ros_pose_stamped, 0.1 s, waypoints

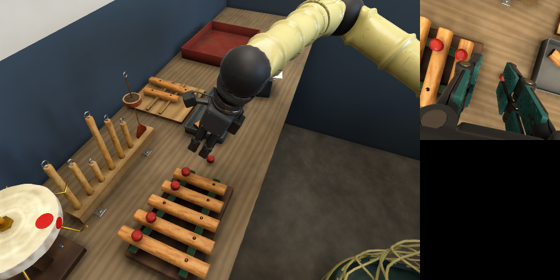R 771 -128 132, 36 -6 -93, -19 -98 -1, 33. Base. Camera 667 278 592, 14 -66 -73, -98 -21 0
pose: {position: {x: 0.7711, y: -0.1279, z: 0.1317}, orientation: {x: 0.978, y: -0.097, z: 0.183, w: 0.015}}
gripper: {position: 0.0329}
base: {forward: 0.0000, left: 0.0000, turn_left: 0.000}

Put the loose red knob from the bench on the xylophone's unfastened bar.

pose: {position: {x: 0.7688, y: -0.1517, z: 0.1253}, orientation: {x: 0.985, y: -0.098, z: 0.138, w: 0.013}}
